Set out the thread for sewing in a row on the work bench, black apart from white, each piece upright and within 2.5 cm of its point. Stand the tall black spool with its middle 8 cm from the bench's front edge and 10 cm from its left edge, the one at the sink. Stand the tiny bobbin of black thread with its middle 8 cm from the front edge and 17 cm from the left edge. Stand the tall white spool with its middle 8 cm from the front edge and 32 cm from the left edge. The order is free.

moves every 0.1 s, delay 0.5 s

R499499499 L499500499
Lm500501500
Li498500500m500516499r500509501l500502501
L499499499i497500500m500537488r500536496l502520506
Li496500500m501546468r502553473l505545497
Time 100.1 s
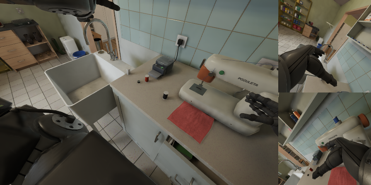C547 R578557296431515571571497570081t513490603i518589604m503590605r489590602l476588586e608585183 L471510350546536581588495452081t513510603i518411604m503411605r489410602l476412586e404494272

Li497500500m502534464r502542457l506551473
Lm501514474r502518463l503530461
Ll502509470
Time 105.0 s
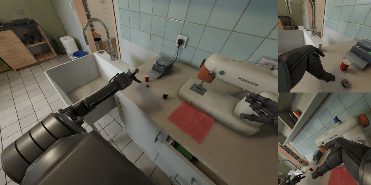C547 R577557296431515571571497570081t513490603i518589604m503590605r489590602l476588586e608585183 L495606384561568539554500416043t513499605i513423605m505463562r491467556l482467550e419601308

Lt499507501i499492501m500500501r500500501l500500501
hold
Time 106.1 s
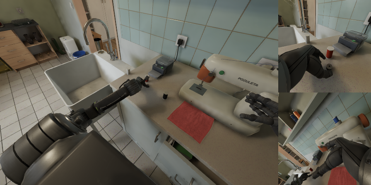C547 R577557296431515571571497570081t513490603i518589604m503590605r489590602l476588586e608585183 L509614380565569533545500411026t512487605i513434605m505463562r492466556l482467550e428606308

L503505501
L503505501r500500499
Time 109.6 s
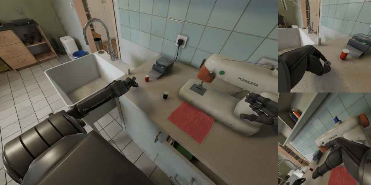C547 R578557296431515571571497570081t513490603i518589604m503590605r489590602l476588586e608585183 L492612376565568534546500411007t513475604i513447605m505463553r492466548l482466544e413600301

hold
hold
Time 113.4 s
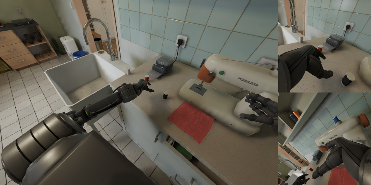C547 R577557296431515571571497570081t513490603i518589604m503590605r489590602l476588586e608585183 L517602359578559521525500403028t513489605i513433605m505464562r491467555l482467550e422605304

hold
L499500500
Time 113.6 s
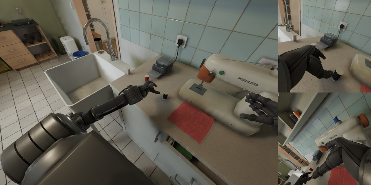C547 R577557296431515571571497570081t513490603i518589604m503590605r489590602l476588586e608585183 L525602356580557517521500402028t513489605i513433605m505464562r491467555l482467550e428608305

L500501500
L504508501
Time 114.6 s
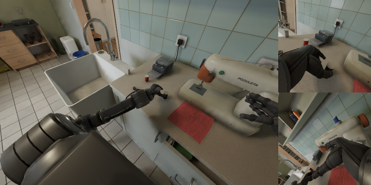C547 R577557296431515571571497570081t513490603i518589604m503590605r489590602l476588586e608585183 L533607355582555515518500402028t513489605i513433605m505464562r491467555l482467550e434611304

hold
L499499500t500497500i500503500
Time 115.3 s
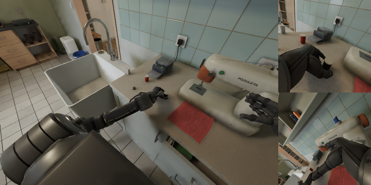C547 R577557296431515571571497570081t513490603i518589604m503590605r489590602l476588586e608585183 L536612355582555515518500402028t513489605i513433605m505464562r491467555l482467550e437614302

Lt501489496i502512496m500500497r500500497l501500498
L498498500t501487497i502512497
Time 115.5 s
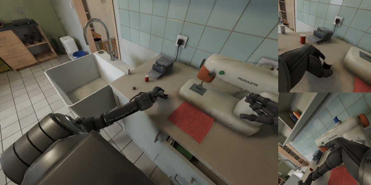C547 R577557296431515571571497570081t513490603i518589604m503590605r489590602l476588586e608585183 L537612355582555515518500402020t513484605i513439605m505464562r491467555l482467550e437614302

L495490502t501487497i502513497m500500497r500500498l501500498
L489482505500498500500m500500497r500500498l501500498e493493509
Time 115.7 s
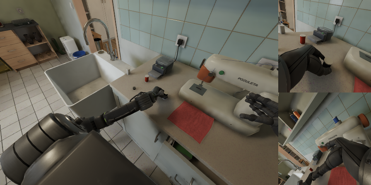C547 R577557296431515571571497570081t513490603i518589604m503590605r489590602l476588586e608585183 L537612355582555515518500402014t513480605i512443606m505464562r491467555l482467550e437614302

L477477511500496500500i501513496r500500498e485488511
L464478517500494500500t501492498i501509497m500500497r500500498l500500498
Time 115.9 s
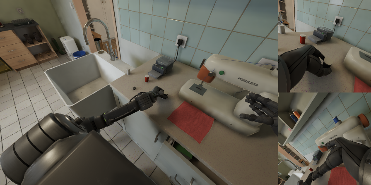C547 R577557296431515571571497570081t513490603i518589604m503590605r489590602l476588586e608585183 L537612355582555515518500402014t513480604i513443605m505464562r491466555l482467549e437614302

L452484523500494500500t501495499i501505499r500500498
L445491527500493500500i501505499r500499498l500499499
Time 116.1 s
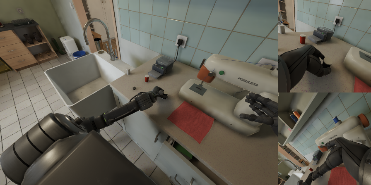C547 R577557296431515571571497570081t513490603i518589604m503590605r489590602l476588586e608585183 L536612355582555515518500402013t513479604i513444605m505464560r492467553l482467548e437613302

L441496529500492500500m500499499e455477495
L440498530500491500500t500494499e456475493
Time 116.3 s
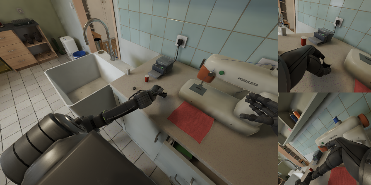C547 R577557296431515571571497570081t513490603i518589604m503590605r489590602l476588586e608585183 L535609356582555516519500402013t513479604i513444605m505464558r492467552l483467547e436613303

L440499530500491500500t500492499i500508498r500499499l500499499e459474492
L440500530501491500500t501491498i501509498m500500499e463476489
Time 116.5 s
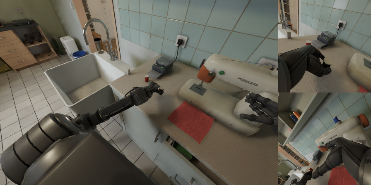C547 R577557296431515571571497570081t513490603i518589604m503590605r489590602l476588586e608585183 L528605360581555519523500403013t513479604i513444605m506464556r492467551l483467545e433610305

L441500530501492500500t501489498i501510498r500499499
L443501529501492500500t501488497i502512497m500500499r500499499l500499499
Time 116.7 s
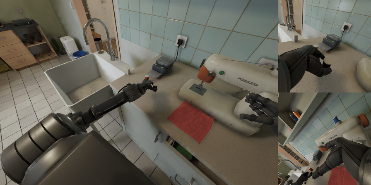C547 R577557296431515570571497570081t513490603i518589604m503590605r489590602l476588586e608585183 L518604365580555522526500404014t513479604i513443605m505464555r492466549l482467545e426607305

L448504526500492500500t501487497i502513496m500499499
L455507522500493501500r499499499
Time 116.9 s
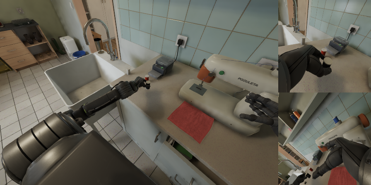C547 R577557296431515571571497570081t513490603i518589604m503590605r489590602l476588586e608585183 L511604369579555525530500405014t513480604i513443605m505463555r492466549l482466545e418602304

L466511516500495501500e491495491
L476513511500496500500e495498493
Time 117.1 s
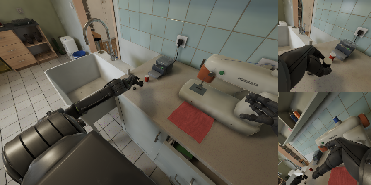C547 R577557296431515570571497570081t513490603i518589604m503590605r489590602l476588586e608585183 L498604376578555530536500407014t513479604i513443605m506463554r492465549l482466544e411598302

L486511506t501489497i502510497
Lt501493499i501506499
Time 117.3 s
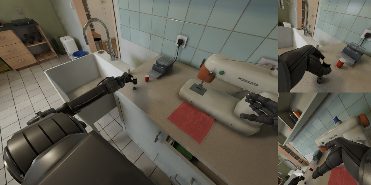C547 R578557296431515570571497570081t513490603i518589604m503590605r489590602l476588586e608585183 L488604381577555533540500408013t513479604i513444605m506463554r492464548l482465543e406594300

Lt500495499i500505499m500501501
Lr500501501l500501501
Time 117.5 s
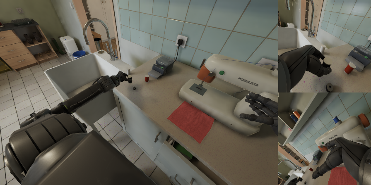C547 R578557296431515570571497570081t513490603i518589604m503590605r489590602l476588586e608585183 L480605385575555536543500410013t513479604i513444605m506462553r491464548l482465543e403592298

Lm500501502
L500500499
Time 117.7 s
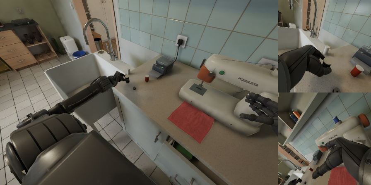C547 R578557296431515571571497570081t513490603i518589604m503590605r489590602l476588586e608585183 L477607386575555537545500411013t513479604i513444605m506462553r491464547l482465543e402591296

L500505498500500501500
L501511498
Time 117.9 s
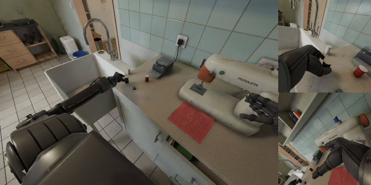C547 R578557296431515571571497570081t513490603i518589604m503590605r489590602l476588586e608585183 L476609387574555538546500411014t513479604i513443605m506462553r491464547l482465543e401592296

L501510498
hold
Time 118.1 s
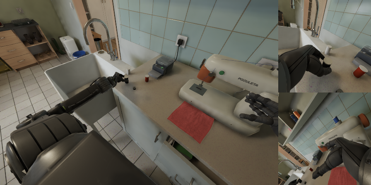C547 R578557296431515571571497570081t513490603i518589604m503590605r489590602l476588586e608585183 L476609387574555538546500411014t513479604i512443605m506463554r491465548l482465544e401592296

hold
hold
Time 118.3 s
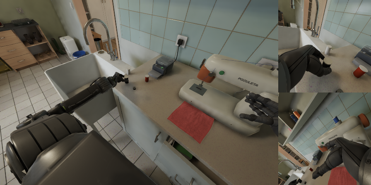C547 R578557296431515571571497570081t513490603i518589604m503590605r489590602l476588586e608585183 L476609387574555538546500411014t513479604i512443605m506463555r491465548l481466544e402592296

L499500498t500496499i501504499r500500501
L499501499t500499500i500501500r500500501
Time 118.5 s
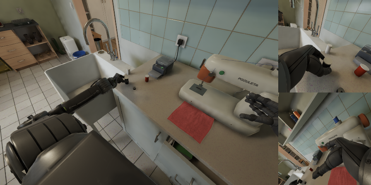C547 R578557296431515571571497570081t513490603i518589604m503590605r489590602l476588586e608585183 L476611387574556538546500411014t513479604i512443605m506463555r491465548l481466544e402593295

Lt500501500i500499500r500500499
L500500499t500501500i500499500r500500499
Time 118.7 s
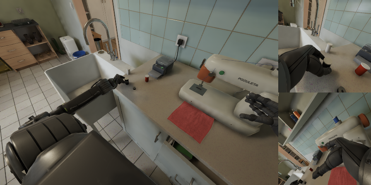C547 R578557296431515571571497570081t513490603i518589604m503590605r489590602l476588586e608585183 L476612387574556538546500411014t513479604i512443605m506463555r491465548l481466544e402594295

Lt500502500i500498500
Lt500502500i500497500
Lt500505500i500494500m500500501r500500501l500500501
Lt500507500i500492500m500500504r500502502l500500502
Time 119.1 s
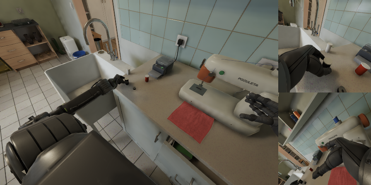C547 R578557296431515571571497570081t513490603i518589604m503590605r489590602l476588586e608585183 L476612387574556538546500411014t513480604i513443605m506463555r491465549l481466544e402594295

Li500494500m500500505r500501505l500500503
Li500497500m500500505
L499498499r500500503l501502503
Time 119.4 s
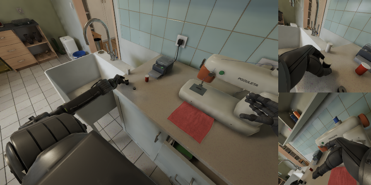C547 R578557296431515571571497570081t513490603i518589604m503590605r489590602l476588586e608585183 L476613387574556538546500411016t513481604i513441605m506463555r491465548l481466544e403594295

L495490497r500500502l501501503
L491481497m500500501r500500502
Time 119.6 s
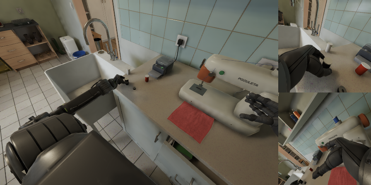C547 R578557296431515571571497570081t513490603i518589604m503590605r489590602l476588586e608585183 L476613387574556538546500411020t513483604i512438605m506463555r491465549l481466544e403594295

L487472504501499500500
L486470516
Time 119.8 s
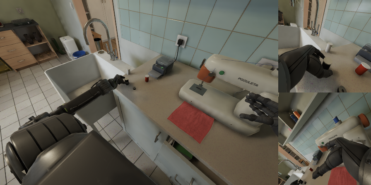C547 R578557296431515571571497570081t513490603i518589604m503590605r489590602l476588586e608585183 L476613387574556538546500411027t513487605i512433605m506463559r491467551l481466546e403594295

L489478533501499499500e499477526
L493488547501499499500e507479535
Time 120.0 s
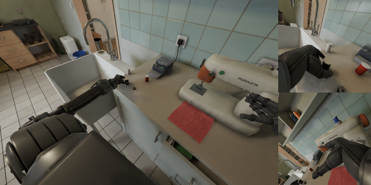C547 R578557296431515571571497570081t513490603i518589604m503590605r489590602l476588586e608585183 L476612387574556538546500411028t513488604i512433605m506463561r491466553l481466548e403594295

L496496552501498499500e513483537
L497498548
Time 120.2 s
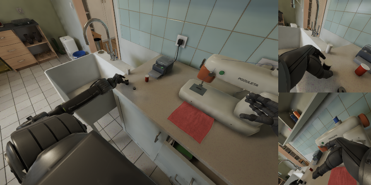C547 R578557296431515571571497570081t513490603i518589604m503590605r489590602l476588586e608585183 L475610386574556538546500411028t513489604i512433605m506463562r491466555l482467549e401592294

L497498538
L498498529500499500500
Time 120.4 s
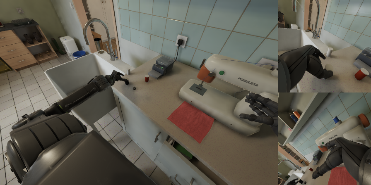C547 R578557296431515571571497570081t513490603i518589604m503590605r489590602l476588586e608585183 L472605388573556539546500411028t513489604i512433605m506463562r491466555l482467550e400589296

L499498517
hold
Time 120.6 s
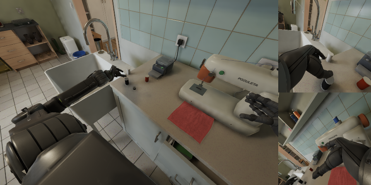C547 R578557296431515571571497570081t513490603i518589604m503590605r489590602l476588586e608585183 L471602396574555539547500412028t513489604i512433605m506463562r491466555l482467550e400585302

L500499501
hold
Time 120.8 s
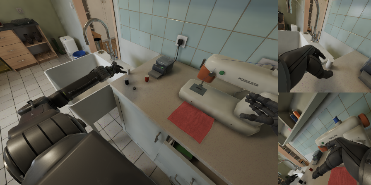C547 R578557296431515571571497570081t513490603i518589604m503590605r489590602l476588586e608585183 L470602405574554540548500412028t513489604i512433605m506463562r491466555l482467550e403582307

hold
L504507501
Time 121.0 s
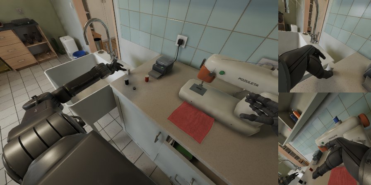C547 R577557296431515571571497570081t513490603i518589604m503590605r489590602l476588586e608585183 L470602411574554540548500412028t513489604i512433605m506463562r491466555l482467550e405581311

L509515504
L513521506
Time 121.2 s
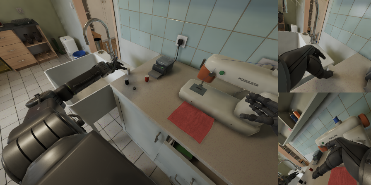C547 R577557296431515571571497570081t513490603i518589604m503590605r489590602l476588586e608585183 L470602413573554540548500412028t513489604i512433605m506463562r491466555l482467550e406581312

L514521506
L512518505
L510514504
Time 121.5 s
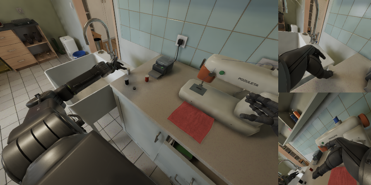C547 R577557296431515571571497570081t513490603i518589604m503590605r489590602l476588586e608585183 L470602413573555541548500412028t513489604i512433605m506463562r491466555l482467550e406581313

L506509502
hold
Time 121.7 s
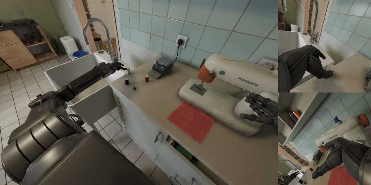C547 R578557296431515571571497570081t513490603i518589604m503590605r489590602l476588586e608585183 L471604414573555541548500412028t513489604i512433605m506463562r491466555l482467550e408583313

hold
hold
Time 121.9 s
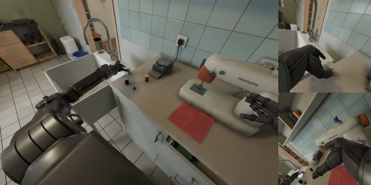C547 R577557296431515571571497570081t513490603i518589604m503590605r489590602l476588586e608585183 L474608415573555540548500412028t513489604i512433605m506463562r491466555l482467550e411586314

L500499498500500499500t500497500i500503500
L500499497t500491500i500509500
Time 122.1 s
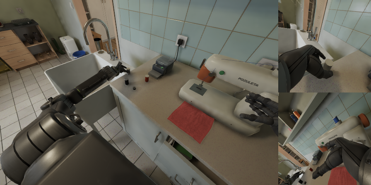C547 R577557296431515571571497570081t513490603i518589604m503590605r489590602l476588586e608585183 L475611416573555541548500412028t513489604i512433605m506463562r491466555l482467550e413589314

Lt499488500i500512500
Lt500489500i501512500
